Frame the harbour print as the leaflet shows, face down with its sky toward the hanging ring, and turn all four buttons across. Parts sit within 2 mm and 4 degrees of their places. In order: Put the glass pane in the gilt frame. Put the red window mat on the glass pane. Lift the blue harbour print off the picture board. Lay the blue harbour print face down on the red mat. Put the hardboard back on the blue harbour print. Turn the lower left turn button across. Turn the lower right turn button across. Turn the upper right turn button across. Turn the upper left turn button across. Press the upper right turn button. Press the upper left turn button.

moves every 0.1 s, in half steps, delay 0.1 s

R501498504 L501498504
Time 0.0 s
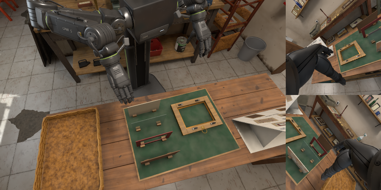C561 R483614320500600500549500413081t513490603i518589604m503590605r489590602l476588586e408578381 L559615376500600500450500587081t513510603i518411604m503410605r489410602l476412586e599552451

hold
Li501500500r500509501l500502501
R500498503 L500500503m501500500r500536496l502520506
Li502500500m502500500r502554473l505545497
Lr502546457l506552474
Lr502522461l504535460
Lr501504479
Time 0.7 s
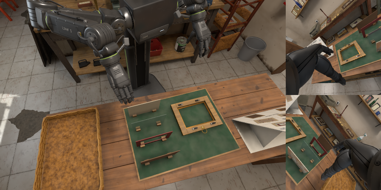C561 R483614320500600500549500413081t513490603i518589604m503590605r489590602l476588586e408578381 L559615376500600500450500587081t513510603i519411604m505410605r491463580l480455584e599552450

Ll500501486
Lr500500498l501500498
Lr500500497l500499498
Ri501500500r500491501l500498501 Lr500499497l500499498
Rm501500500r500464495l502480506 Lr500500498
Ri502500500m502500500r502446473l505455497 Lr500500499
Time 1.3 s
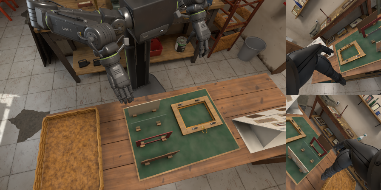C561 R483614320500600500549500413081t513490603i518589604m503590605r489588602l476587586e408578381 L559615376500600500450500587081t513511603i520411604m505410605r492466557l482467551e599552450

Rr502455456l506448474
Rl504465460
hold
Rl500499486
Rr500500498l501500498
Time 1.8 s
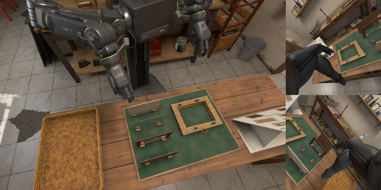C561 R483614320500600500549500413081t513489603i520589604m505590605r491533560l482532555e408578381 L559615376500600500450500587081t513511603i520411604m505410605r492466556l482467550e599552450

Rr500500498l501500498 B500497495
Rl500501498 B501490483
Rr500500498 B503480466
B504471451
B504464441
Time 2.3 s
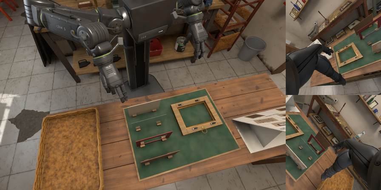C561 R474614320499600500545500411081t513489603i520589604m505590605r491533557l482533551e400578383 L553615372499600500455500589081t513511603i520411604m505410605r492466556l482467550e594552443

Rr500500499 B504460435
B503460433
Rr500501499 B503462437
B503467445
B503475457
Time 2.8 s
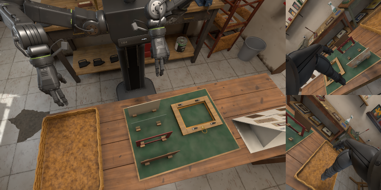C561 R421615319500600500522500403081t513489603i520589604m505590605r491533556l482533550e367578399 L509615350500600500478500597081t513511603i520411604m505410605r492466556l482467550e569552411

B502485473
hold
hold
hold
hold
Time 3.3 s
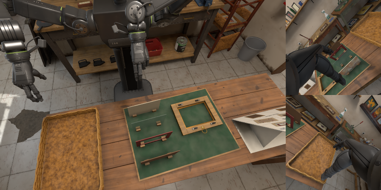C561 R404614322500600500514500401081t513489603i520589604m505590605r491534556l482533550e356577406 L495615346500600500486500599081t513511603i520411604m505410605r492466556l482467550e560552401

hold
hold
hold
hold
hold
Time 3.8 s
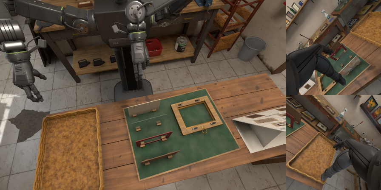C561 R403615322500600500514500401081t513489603i520589604m505590605r491534556l482533550e356578406 L494615346500600500486500599081t513511603i520411604m505410605r492466556l482467550e559552400

R500498503
R491500503500502497500
R483502503500506494500
R472504503499510490500e489520514
R463508502499512487500e483530520
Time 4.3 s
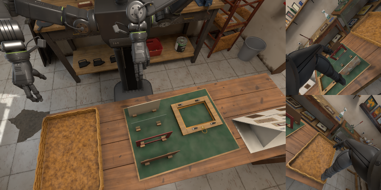C561 R402615322502600500512500401081t513489603i520589604m505590605r491534556l482533550e355580407 L495615346500600500486500599081t513511603i520411604m505410605r492466556l482467550e559552400

R456512504497514483500e477544522
R455520502499514479500e474558520
R460530500499514473500e474572514
R470540495500512472500e477580505
R489546489502508470500e482586493
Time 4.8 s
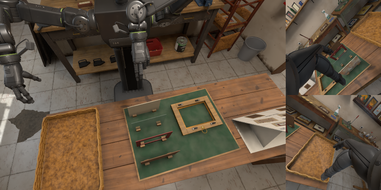C561 R393618322516599498502498400081t513489603i520589604m505590605r491534556l482533550e350591411 L495615346500600500486500599081t513511603i520411604m505410605r492466556l482467550e559552400

R512550480503502469500e488588476
R537552472505496470500e496590456
R565550464503488475500e506586438 Le497502497
R591542459503482477500e516576420
R616528459502476484500e526554407
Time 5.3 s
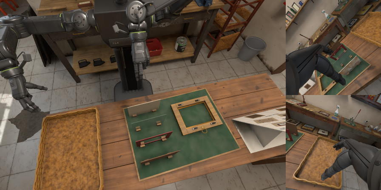C561 R397629317538592501501501400081t513489603i520589604m505590605r491534556l482533550e348610405 L495615346500600500486500599081t513511603i520411604m505410605r492466556l482467550e559552400

R632516460501472493500e536530397
R640502466499468501500e544506396
R640490472496468510500e552480393
R633482479493470518500e556460403 Le499502499
R620478486490472524500e559442414 Le500502497
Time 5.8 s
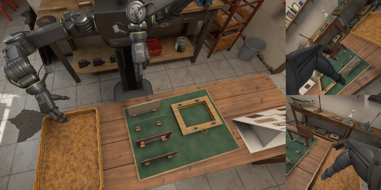C561 R425633308541590511523501403081t513489603i520589604m505590605r491534556l482533550e357616383 L495615346500600500486500599081t513511603i520411604m505410605r492466556l482467550e559552400

R603476488488476528500e559428428
R584474491487480532500e556424443
R565474492487484532500e554422455
R548474495486490531500e548424469
R533474493486494528500e544428479
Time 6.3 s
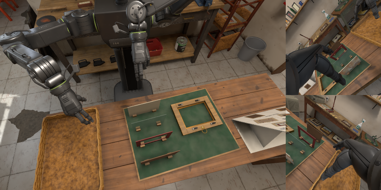C561 R446629305519598509540501408081t513489603i520589604m505590605r491534556l482533550e369601368 L495615346500600500486500599081t513511603i520411604m505410605r492466556l482467550e559552400

R521476496488496525500e535440488
R513480496490496521500e528454492
R509486497491498514500e520470495
Re511482497
hold
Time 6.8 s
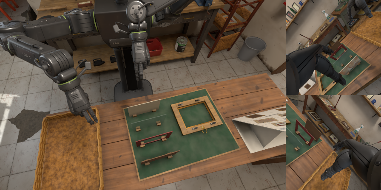C561 R450624303501600501543500410081t513489603i520589604m505590605r491534556l482533550e377589366 L495615346500600500486500599081t513511603i520411604m505410605r492466556l482467550e559552400

R500498503
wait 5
R501498504
hold
hold
R501498504
hold
hold
L503508494t500497501i500505501m500503500
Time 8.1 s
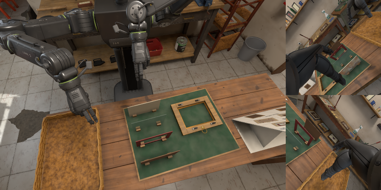C561 R450624304500600500543500410081t513489603i520589604m505590605r491534556l482533550e377588366 L495615346500600500486500599081t513511603i520411604m505410605r492466556l482467550e559552400

L507522485499498499500t500492501i500511501m500508500
L513544468497496500500t500489501i500514501m500512500
L519562451497494500500t500488500i500512500m500512500
L523578438494494500500t500489500i500511500m500512500e488530453
L526588432494492500500t500488500i500511500m500512500e485534448
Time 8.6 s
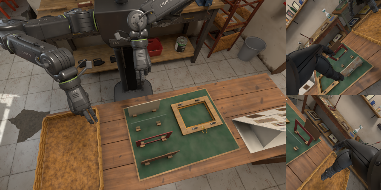C561 R450624304501600500543500410081t513489603i520589604m505590605r491534556l482533550e377588366 L496622341500600499484501599064t513500605i520425606m505422605r492466556l482467550e559555396

L529590430493492499500t500486500i500511500m500512500e485540445
L529590430493492499500t500487500i500505500m500512500e485548442
L528592428493492499500t500496500i500505500m500505500e496564436
L528592428493492499500t500497500i500503500m500504500e505582434
R503498503501500501500 L528590431494492500500t500498500e513594436
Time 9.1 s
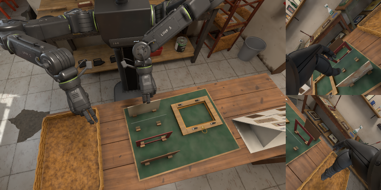C561 R450624304501600500543500410081t513489603i520589604m505590605r491534556l482533550e377588366 L502641325502600496479504598033t513483605i520437606m505438605r492466556l482467550e556564384

L526582438494492500500t501486497i499507498m500508498r500500498l500500498e512588446
L522564451494494500500t500499500i500501500m500501500r500500499l501500500
L514544466494496500500t500501500
L507522485r500500501l500500501
L503508494
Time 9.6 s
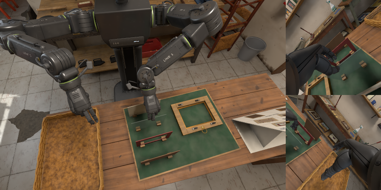C561 R451624304500600500543500410081t513489603i520589604m505590605r491534556l482533550e377587366 L507658312502600493474507596024t513479604i519442605m505442605r492467555l482467550e558580373

R500498503
L501500501
hold
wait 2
L501496504
hold
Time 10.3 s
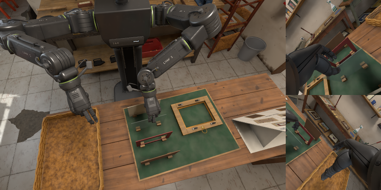C561 R450624304500600500543500410081t513489603i520589604m505590605r491534556l482533550e377587366 L508659311502600492474508596028t513481604i520441606m505440605r492467556l482467550e558581373

hold
hold
L501508504t500497500i500503500m500503500
L500520503t500495500i500506500m500505500e506524492
L500536503m500505500e507544485
L501546501t500496500i500506500m500505500
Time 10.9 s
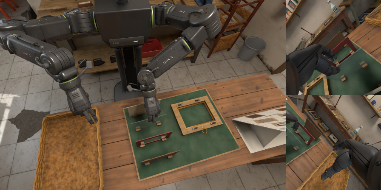C561 R450624304500600500543500410081t513489603i520589604m505590605r491534556l482533550e377587366 L508660311502600492474508596023t513479604i520443606m505443605r492467556l482467550e558582373

L501540501t500496500i500506500m500505500
L501528501i500506500m500505500
L500514503t500496500i500506500m500505500
Lt500496500i500506500m500505500
Lt500496500i500506500m500505500
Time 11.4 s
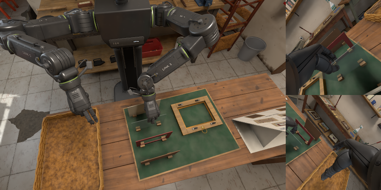C561 R450624304500600500543500410081t513489603i520589604m505590605r491534556l482533550e377588366 L508667311502600492474508596010t513473604i520452606m505450605r492467556l482467550e559589370

Lt500496500i500501499m500505500
Lt500496500i500500499m500505500
Lt499496500
Lt500495498i499504499m500503498
Lt502482492i497511496m499510494r500500498l501500498
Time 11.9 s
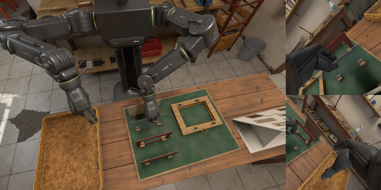C561 R450624304500600500543500410081t513489603i520589604m505590605r491534556l482533550e377588366 L508668311502600492474508596001t513469605i520455605m505456606r492467556l482467550e559589370

Lt504471484i496517493m498516490
Lt505468481i496518491m498517489r500500497
L503494503i496518491m498517489l501500498
L503486503r500500498
L501466501r500500498l500500498
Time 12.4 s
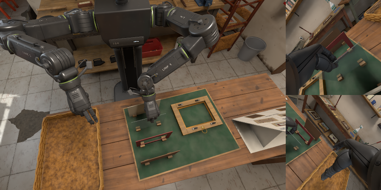C561 R450624304500600500543500410081t513489603i520589604m505590605r491534556l482533550e377588366 L508668311502600492474508596000t513466604i519457605m505457605r492467553l483467548e559589370

L504444504497500500500r500500498l500500498
L518434510494502500500
L541438519489506500500r500500498l500500498e543466539
L575456530480508497500e577482556
L603474542472512497500e614518573
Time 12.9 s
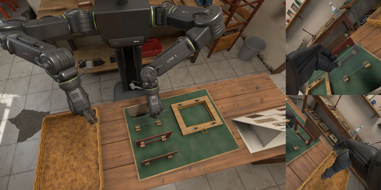C561 R450624304500600500543500410081t513489603i520589604m505590605r491534556l482533550e377588366 L512656313502599487475513596000t513466604i520457605m505457605r492467550l482467545e563583375

L621488549466514497500r500499498l500499499e640558595
L628496554465516498500e649592618
L630500552465516498500e637612640
L631504554463514497500e617612662
L630508552463514497500t504469482r499499499l500499499e590604675
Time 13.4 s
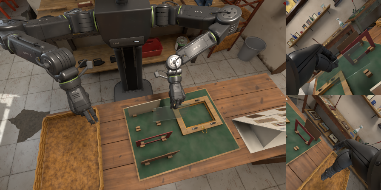C561 R451624304500600500543500410081t513489603i520589604m505590605r491534556l482533550e377588366 L538654322501593463487537592000t513466603i520457605m505457605r492466548l482466544e592595397

L630510552463514494500e565590680
L630516552463514494500
L625522551465514495500
L614526548468514495500r500499500
L601528543473512495500
